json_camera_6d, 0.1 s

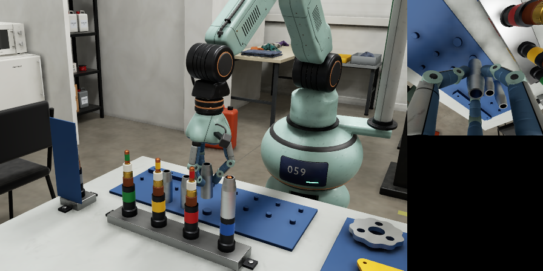R 8 92 882, -2 95 32, -99 -7 15, 20, tips 0 -17 146, 16 9 146, -16 9 146. Base. Camera 469, 2 -95 -32
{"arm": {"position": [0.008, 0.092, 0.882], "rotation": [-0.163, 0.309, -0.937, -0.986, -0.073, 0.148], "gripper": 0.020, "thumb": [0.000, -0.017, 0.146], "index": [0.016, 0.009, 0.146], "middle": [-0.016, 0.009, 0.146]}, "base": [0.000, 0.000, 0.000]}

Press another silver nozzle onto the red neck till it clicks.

{"arm": {"position": [0.003, 0.056, 0.850], "rotation": [-0.163, 0.311, -0.936, -0.986, -0.072, 0.148], "gripper": 0.006, "thumb": [0.000, 0.004, 0.135], "index": [-0.014, -0.007, 0.126], "middle": [0.012, -0.007, 0.126]}, "base": [0.000, 0.000, 0.000]}
